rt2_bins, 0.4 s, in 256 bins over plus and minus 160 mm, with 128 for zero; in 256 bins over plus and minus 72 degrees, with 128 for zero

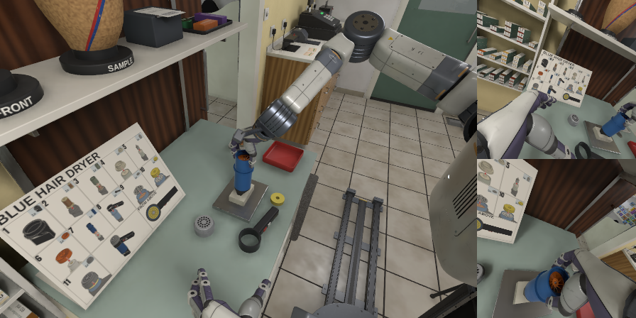R 601 -94 186, 0 0 -100, 88 -48 0, 49, tips 10 13 124, 25 76 125, 8 78 126, -10 43 56, -22 42 51. L 449 276 233, 30 -82 -49, -94 -34 0, 96, tips 15 12 123, 21 -106 124, 4 -106 125, -13 -107 122, -28 -104 102. Base. Camera 364 458 688, 32 -70 -64, -90 -44 3

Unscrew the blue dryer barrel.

0 127 128 129 128 128 205 163 128 126 130 128 130 129 128 129 128 128 128 128 128 128 128 128 128 128 128 128 128 0 128 128 128 128 128 128 128 128 128 128 128 128 128 128 128 128 128 128
